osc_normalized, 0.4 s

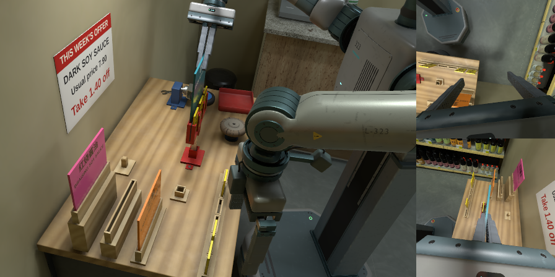R 574 -70 344, 17 56 -81, 96 -30 0, 4. L 544 459 284, 0 0 -100, 0 100 0, 128. Camera 708 827 804, -16 -77 -62, -99 11 11

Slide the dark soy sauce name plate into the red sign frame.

[-0.001, -0.001, -0.061, 0.000, 0.000, 0.000, 1.00, 0.000, 0.000, 0.000, 0.000, 0.000, 0.000, -1.00]
